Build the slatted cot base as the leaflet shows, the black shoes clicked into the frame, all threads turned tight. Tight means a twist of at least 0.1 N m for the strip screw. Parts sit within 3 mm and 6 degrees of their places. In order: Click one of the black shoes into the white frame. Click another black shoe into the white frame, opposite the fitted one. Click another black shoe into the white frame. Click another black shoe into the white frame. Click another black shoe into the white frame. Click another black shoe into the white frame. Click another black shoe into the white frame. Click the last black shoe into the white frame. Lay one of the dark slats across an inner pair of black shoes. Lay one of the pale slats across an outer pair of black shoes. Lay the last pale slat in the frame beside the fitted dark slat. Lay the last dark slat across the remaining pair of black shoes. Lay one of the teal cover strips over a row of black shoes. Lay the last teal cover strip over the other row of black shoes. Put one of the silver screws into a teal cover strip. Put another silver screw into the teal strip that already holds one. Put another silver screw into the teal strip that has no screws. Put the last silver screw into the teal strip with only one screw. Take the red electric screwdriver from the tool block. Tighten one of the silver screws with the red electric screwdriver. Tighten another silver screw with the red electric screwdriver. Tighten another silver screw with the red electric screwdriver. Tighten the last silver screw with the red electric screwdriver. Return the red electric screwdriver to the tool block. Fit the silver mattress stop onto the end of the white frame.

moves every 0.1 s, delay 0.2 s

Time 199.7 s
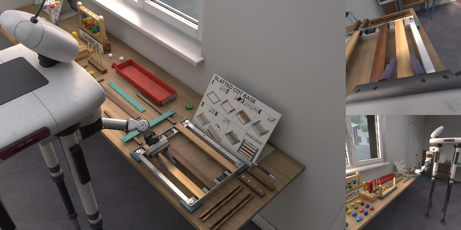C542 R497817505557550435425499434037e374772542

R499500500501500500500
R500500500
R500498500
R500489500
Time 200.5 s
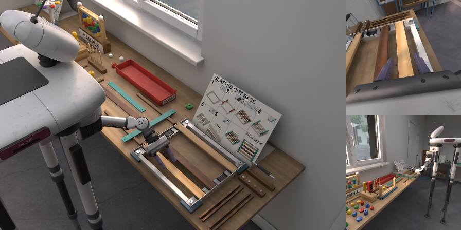C542 R495811507557552436425500434054e372766545

R470498554511500510500e486467509
R469500555511500510500e488467508
R469501556511500510497e491466508
R469502555511500511500e493469507
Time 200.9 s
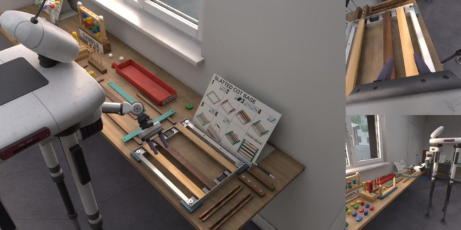C542 R483808528549569446425500433052e365752549

R469503555512500511500e495472506
R469504556512500510500
R469505556511499510500
R469505556512499511500
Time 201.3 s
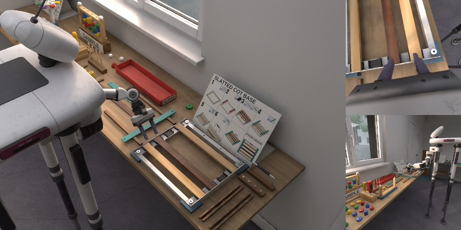C542 R471809549538582457426500433051e363742551

R469505556512500511500
R469505556512500510500
R468505556512499510500
R468505556512499510500
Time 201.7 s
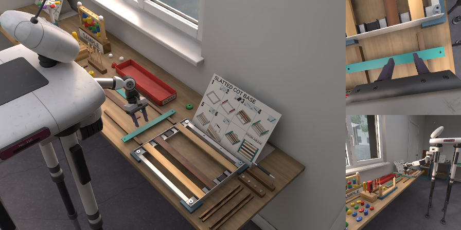C542 R457811574525593472426499433051e363732553

R469505556511500510500
R472505552511500510500
R475504545510499509500
R481503533507499506500
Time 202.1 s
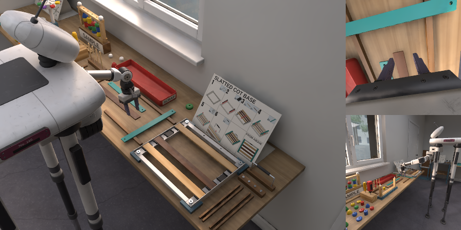C542 R442813598510599488427500432051e366726556

R488502521505500504500
R494502510
hold
hold
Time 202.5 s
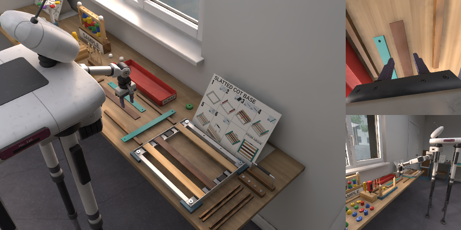C542 R434814613501600499427500432051e370723558

hold
hold
R493502507
R485504515
R479506522
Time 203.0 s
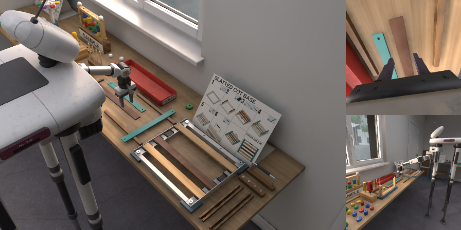C542 R433815614500600500427500432051e370724558

R475508526
R473508528
R473508528
R478511523
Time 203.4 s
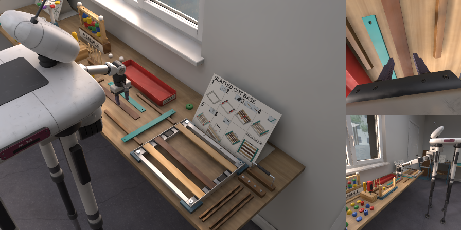C542 R425817623500600499427500432051e370726559

R484513517
R491514509
R497514503
R499509501
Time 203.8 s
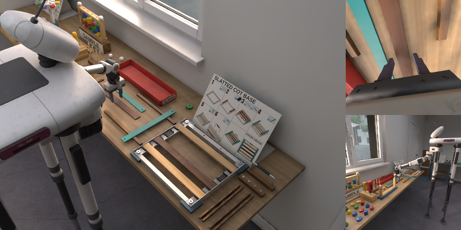C542 R415822633500600499427500432051e373731560

R500503500
hold
R500500500501500500460
R500500500500500500460
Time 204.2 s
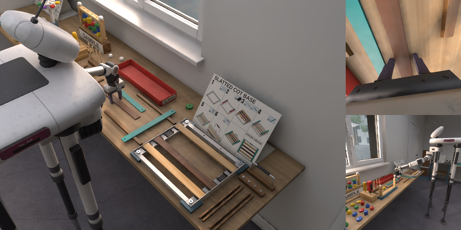C542 R414826633500600500427500432051e374733560

R500500500500500500460
R501500500500500500460
R500500500500500500490
R500500500500500500490
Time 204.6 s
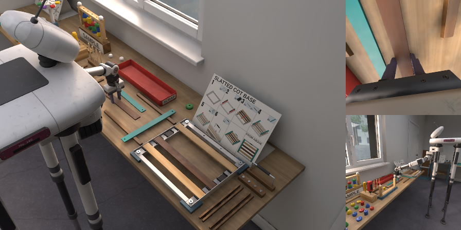C542 R414826633500600500427500432038e374733560

R500500500500500500490
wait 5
R500489500
R502479498
R512477489e492488497
R524481478499500499500
